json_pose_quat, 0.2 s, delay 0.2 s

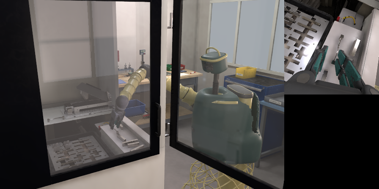R 770 -12 223, 25 -41 -87, -87 -49 -2, 33. Base. Camera 750 1699 961, -10 -95 -29, -99 11 -1
{"arm": {"position": [0.770, -0.012, 0.223], "rotation": [0.118, 0.834, -0.492, 0.222], "gripper": 0.033}, "base": [0.000, 0.000, 0.000]}

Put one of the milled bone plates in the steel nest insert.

{"arm": {"position": [0.751, -0.014, 0.229], "rotation": [0.128, 0.815, -0.524, 0.212]}}
